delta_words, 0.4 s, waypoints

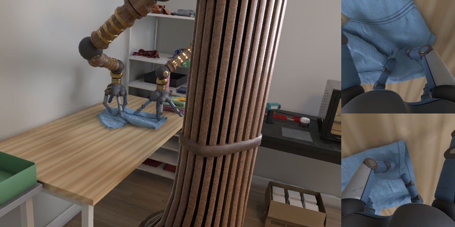R -19 617 1760, -1 100 0, 17 0 -99, 33, tips 0 -26 179, 145 0 158, 0 26 179, -146 0 157. L -294 606 1777, -1 100 0, -91 -1 -42, 32, tips 0 26 179, 146 0 157, 0 -26 179, -145 0 158. Base. Camera 1427, 3 32 95, 100 -9 0

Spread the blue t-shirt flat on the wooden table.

R left 1 up 70 near 24 cw 5 open 9t500496500i500500500m500505500r501500501 L up 70 near 24 open 10t500505500i500500500m500495500r499500499 B500500500
